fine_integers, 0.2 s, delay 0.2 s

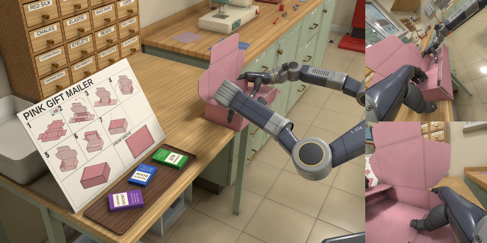R 698 -111 821, 25 73 -64, 92 2 39, 74, tips 31 8 125, 21 98 125, 4 97 126, -12 92 122, -27 93 108. L 631 113 876, 18 -29 -94, -30 89 -34, 66, tips 15 -6 125, 21 -87 126, 4 -87 125, -13 -87 122, -27 -82 111. Base. Camera 171 1157 1554, 45 -71 -54, -84 -54 0
69776,-11060,82075,-16571,-20041,-11488,7411,3135,821,12536,2113,9785,12506,430,9677,12566,-1239,9194,12177,-2732,9333,10770,63112,11301,87622,-4982,29312,-4896,6647,1511,-571,12457,2092,-8738,12568,444,-8699,12506,-1254,-8708,12180,-2682,-8246,11097,0,0,0

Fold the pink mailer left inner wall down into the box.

69545,-10647,80436,-16551,-20332,-11333,8553,1487,-321,12533,2082,9580,12578,433,9625,12565,-1245,9204,12179,-2730,9337,10792,64902,10727,87382,-1140,30039,-5460,5406,1512,-1207,12457,2093,-8093,12567,447,-8037,12547,-1252,-7939,12180,-2783,-9042,10898,-3,15,0
